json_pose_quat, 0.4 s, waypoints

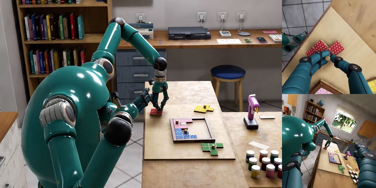R 298 -247 395, -13 99 -7, 89 15 42, 126, tips 0 -75 146, 12 74 147, -12 74 147. L 279 456 43, 0 0 -100, 65 76 0, 2, tips 0 11 145, 12 -7 147, -12 -10 147. Base. Camera 614 -1418 965, -21 89 -41, 98 22 -2
{"right": {"position": [0.298, -0.247, 0.395], "rotation": [0.403, -0.352, -0.641, -0.550], "gripper": 0.126, "thumb": [0.000, -0.075, 0.146], "index": [0.012, 0.074, 0.147], "middle": [-0.012, 0.074, 0.147]}, "left": {"position": [0.279, 0.456, 0.043], "rotation": [0.001, -0.346, -0.938, 0.001], "gripper": 0.002, "thumb": [0.000, 0.011, 0.145], "index": [0.012, -0.007, 0.147], "middle": [-0.012, -0.010, 0.147]}, "base": [0.000, 0.000, 0.000]}

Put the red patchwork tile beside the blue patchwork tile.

{"right": {"position": [0.298, -0.247, 0.396], "rotation": [0.405, -0.352, -0.642, -0.549]}, "left": {"position": [0.329, 0.416, 0.083], "rotation": [0.000, -0.345, -0.939, 0.003], "gripper": 0.000, "thumb": [0.000, 0.005, 0.143], "index": [0.012, -0.004, 0.146], "middle": [-0.012, -0.004, 0.145]}}
